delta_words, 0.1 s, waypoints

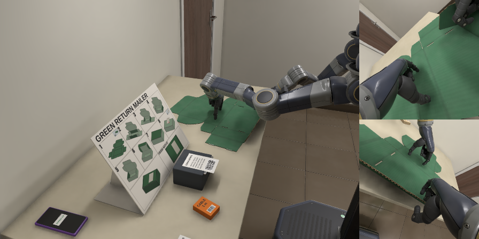R 397 706 1232, 0 100 0, -88 0 48, 21, tips 16 21 106, 17 72 107, 6 44 74, -10 41 66, -21 39 60. L 177 725 1272, 0 100 1, -37 1 -93, 53, tips 17 1 124, 15 -91 126, 6 -43 74, -10 -40 66, -21 -39 59. Base. Camera 742, -1 51 86, 100 2 0

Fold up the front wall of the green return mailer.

R left 2 down 1 away 2 tipaway 0 close 10t501505500i501491500m500500500r500500500l500500500 L left 2 down 16 near 3 tipnear 1 open 3t497500500i500494499m500500500r500500499l500500500 B500500499
